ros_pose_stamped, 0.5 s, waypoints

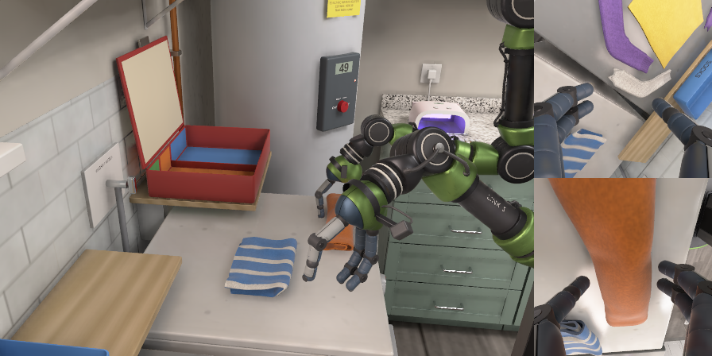R 430 -163 31, 2 28 -96, -100 6 0, 80, tips 0 -49 146, 12 49 147, -12 48 147. L 463 324 194, 36 31 -88, 68 56 47, 69, tips 0 43 145, 12 -42 147, -12 -43 147. Base. Camera 488 916 628, 11 -90 -42, -99 -13 1
right_pose: {position: {x: 0.4300, y: -0.1631, z: 0.0315}, orientation: {x: -0.681, y: 0.719, z: 0.095, w: 0.102}}
right_gripper: {position: 0.0802}
right_thumb: {thumb_x: 0.0000, thumb_y: -0.0487, thumb_z: 0.1458}
right_index: {index_x: 0.0115, index_y: 0.0489, index_z: 0.1468}
right_middle: {middle_x: -0.0115, middle_y: 0.0482, middle_z: 0.1466}
left_pose: {position: {x: 0.4629, y: 0.3238, z: 0.1943}, orientation: {x: 0.411, y: 0.878, z: 0.221, w: 0.102}}
left_gripper: {position: 0.0688}
left_thumb: {thumb_x: 0.0000, thumb_y: 0.0433, thumb_z: 0.1455}
left_index: {index_x: 0.0115, index_y: -0.0424, index_z: 0.1468}
left_middle: {middle_x: -0.0115, middle_y: -0.0427, middle_z: 0.1470}
base: {forward: 0.0000, left: 0.0000, turn_left: 0.000}

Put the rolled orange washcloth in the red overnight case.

right_pose: {position: {x: 0.4298, y: -0.1633, z: 0.0224}, orientation: {x: -0.678, y: 0.722, z: 0.090, w: 0.105}}
right_gripper: {position: 0.0797}
right_thumb: {thumb_x: 0.0000, thumb_y: -0.0481, thumb_z: 0.1454}
right_index: {index_x: 0.0115, index_y: 0.0484, index_z: 0.1468}
right_middle: {middle_x: -0.0115, middle_y: 0.0485, middle_z: 0.1466}
left_gripper: {position: 0.0689}
left_index: {index_x: 0.0115, index_y: -0.0418, index_z: 0.1468}
left_middle: {middle_x: -0.0115, middle_y: -0.0431, middle_z: 0.1470}
base: {forward: -0.0001, left: 0.0002, turn_left: 0.000}
